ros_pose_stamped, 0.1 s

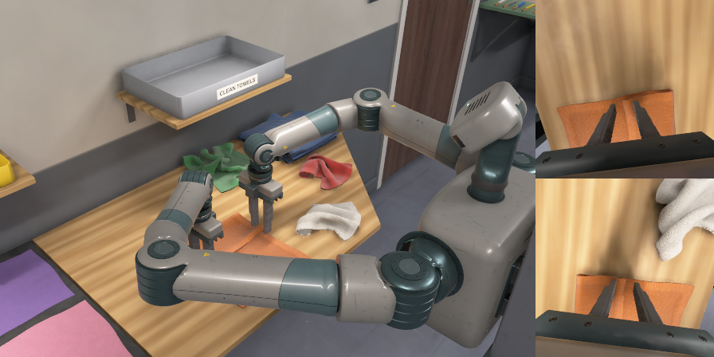R 637 26 35, 0 -1 -100, -100 0 0, 40. L 634 253 35, 1 0 -100, 100 1 1, 40. Base. Camera -207 891 1015, 57 -60 -56, -73 -69 0
right_pose: {position: {x: 0.6367, y: 0.0265, z: 0.0348}, orientation: {x: 0.708, y: -0.706, z: 0.001, w: 0.003}}
right_gripper: {position: 0.0400}
left_pose: {position: {x: 0.6338, y: 0.2528, z: 0.0350}, orientation: {x: 0.704, y: 0.710, z: 0.001, w: 0.003}}
left_gripper: {position: 0.0401}
base: {forward: 0.0000, left: 0.0000, turn_left: 0.000}

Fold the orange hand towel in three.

right_pose: {position: {x: 0.6137, y: 0.0252, z: 0.0488}, orientation: {x: 0.698, y: -0.716, z: 0.005, w: -0.003}}
left_pose: {position: {x: 0.6102, y: 0.2522, z: 0.0489}, orientation: {x: 0.701, y: 0.713, z: 0.006, w: 0.005}}
base: {forward: -0.0001, left: 0.0000, turn_left: 0.000}
